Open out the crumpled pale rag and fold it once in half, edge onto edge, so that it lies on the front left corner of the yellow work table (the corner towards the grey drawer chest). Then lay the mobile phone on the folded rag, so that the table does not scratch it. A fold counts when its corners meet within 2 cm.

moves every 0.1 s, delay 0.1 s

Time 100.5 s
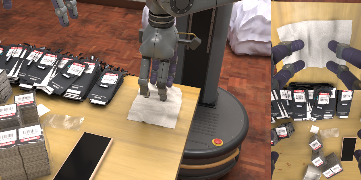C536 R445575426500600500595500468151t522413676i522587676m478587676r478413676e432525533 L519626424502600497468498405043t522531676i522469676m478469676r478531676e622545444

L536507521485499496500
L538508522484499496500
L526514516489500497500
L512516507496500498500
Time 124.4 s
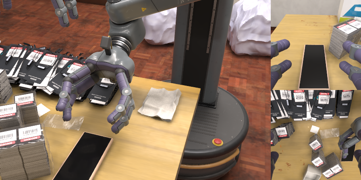C536 R445575427500600500595500468151t522413676i522587676m478587676r478413676e432525533 L477617384469537413406500533097t522559676i522442676m478441676r478558676e593546448

L494518480500499499500t500497500i500502500m500503500r500498500e478497507
L494524476t500494500i500508500m500508500r500492500e473500510
L494523479t500501500i500498500m500498500r500502500e476503510
L496520486m500498500e485509507
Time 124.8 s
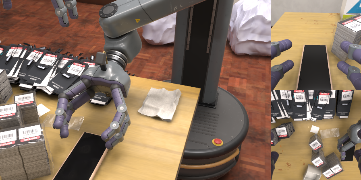C536 R445575426500600500595500468151t522413676i522587676m478587676r478413676e432525533 L475625375470537412405501532085t522553676i522448676m478448676r478552676e583546452

L499516494e492511504
L500511497e497508502
Le499502501
L500502500
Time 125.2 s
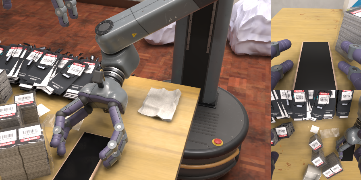C536 R445575426500600500595500468151t522413676i522587676m478587676r478413676e432525533 L474632372470537412405500532091t522555676i522445676m478445676r478555676e581550454

hold
hold
Lt500496500i500504500m500504500r500496500
Lt500489500i500512500m500511500r500488500
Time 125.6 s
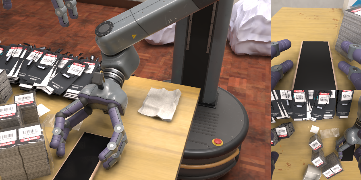C536 R445575427500600500595500468151t522413676i522587676m478587676r478413676e432525533 L474632372470537412405500532090t522554676i522445676m478446676r478556676e581550453

Lt500492499i500512499m500512499r500488499
Lt500480497i500529495m500530495r500469495
Lt500470493i500542488m500544488r500456488
Lt500476494i500534490m500540489r500459489
